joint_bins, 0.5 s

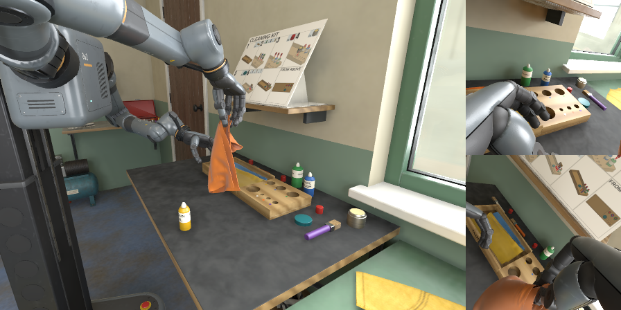R joints 65 89 -63 139 77 -48 30, 487 -131 307, 0 0 -100, 73 68 0, 0, tips 16 40 124, 24 51 125, 6 50 126, -13 48 121. L joints -5 49 -46 130 -5 -35 102, 444 46 146, 14 -75 -65, -98 -19 0, 46, tips 17 -15 124, 26 -78 125, 6 -78 124, -15 -78 121. Torso joints 728. Camera 375 -814 417, 18 94 -29, 98 -19 -1

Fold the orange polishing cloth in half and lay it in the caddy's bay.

128 128 128 128 128 128 128 0 128 128 128 128 128 128 128 128 128 128 128 128 128 128 128 128 128 128 128 123 128 128 128 128 128 128 128 128 128 128 128 128 128
